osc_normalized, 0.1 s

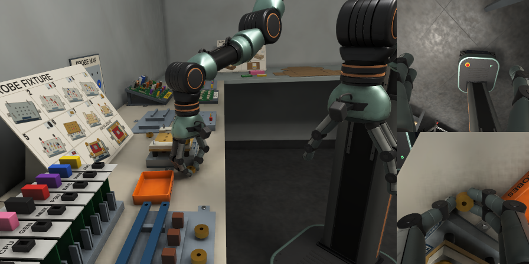R 581 -157 16, 0 0 -100, 100 2 0, 14, tips 0 -16 144, 12 14 146, -12 15 146. L 484 183 114, 0 0 -100, 0 -100 0, 126, tips 0 75 145, 12 -74 147, -12 -74 147. Base. Camera 941 367 348, -56 -75 -35, -79 61 -5

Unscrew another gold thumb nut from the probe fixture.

[0.000, 0.000, 0.000, 0.000, 0.000, 0.000, 1.00, 0.000, 0.000, 0.000, 0.000, 0.000, 0.000, 0.000, 0.000, 0.000, 0.000, 0.000, 0.000, 0.000, 0.000, 0.000, -1.00, 0.000, 0.000, 0.000, 0.000, 0.000, 0.000, 0.000, 0.000, 0.000, 0.000, 0.000, 0.000]
